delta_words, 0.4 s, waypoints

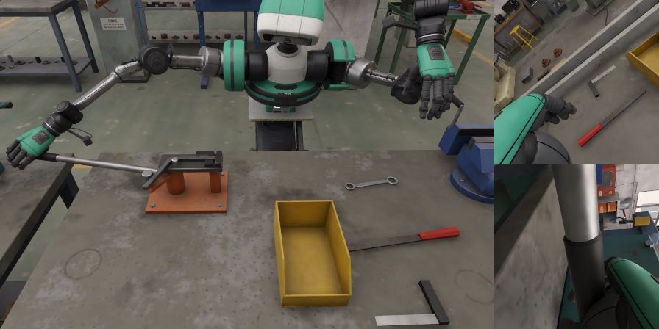R -730 653 799, -73 69 -3, -12 -18 -98, 20, tips 17 29 124, 21 64 125, 4 65 125, -12 65 122, -27 67 109. L 424 381 709, 0 100 -1, -2 1 100, 96, tips 15 12 123, 21 -106 124, 4 -106 125, -13 -107 122, -28 -104 102. Camera 707, 0 64 77, 100 0 0

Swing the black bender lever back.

R right 2 near 14 tipaway 1 cw 1 close 15t499524493i500500500m500500500r500500500l500500500 L right 0 tipaway 0
